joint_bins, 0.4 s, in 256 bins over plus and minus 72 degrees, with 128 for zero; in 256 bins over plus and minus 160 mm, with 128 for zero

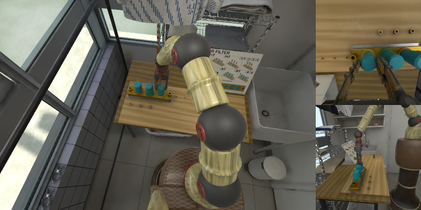R joints -18 37 34 73 0 35 24, 640 201 147, 0 0 -100, 10 99 0, 52. Torso joints 400. Base. Camera 43 198 1070, 44 2 -90, 5 -100 0

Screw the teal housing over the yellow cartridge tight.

128 128 128 128 128 128 208 88 128 128 128 128
